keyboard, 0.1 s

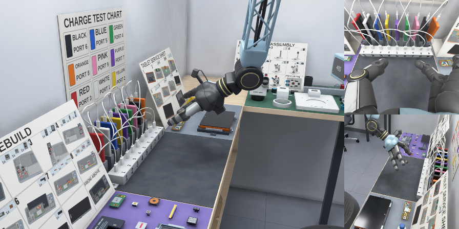R 25 408 1053, -75 60 25, 32 -1 95, 69, tips 0 -48 176, 30 124 157, 0 45 178, -30 125 157. Base. Camera 574, 0 36 93, 100 -1 0

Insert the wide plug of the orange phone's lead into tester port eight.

esc
